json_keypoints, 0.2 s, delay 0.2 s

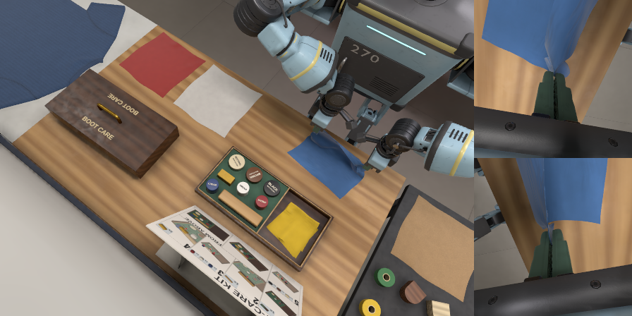R 317 -53 109, 0 0 -100, 100 -3 0, 2. L 327 154 84, 1 0 -100, -100 3 -1, 2. Base. Camera 926 -31 969, -37 -19 -91, -56 82 6
{"right": {"points": [317.6, -52.4, 229.0, 306.3, -52.6, 109.1, 328.2, -53.2, 109.0]}, "left": {"points": [326.7, 153.8, 204.4, 316.6, 154.2, 84.3, 338.2, 153.6, 84.5]}, "base": [0.0, 0.0, 0.000]}

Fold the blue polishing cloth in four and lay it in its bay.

{"right": {"points": [318.3, -53.2, 228.4, 304.5, -52.8, 108.5, 329.7, -53.4, 108.3]}, "left": {"points": [326.3, 153.6, 202.6, 314.5, 154.0, 82.5, 339.5, 153.4, 82.6]}}
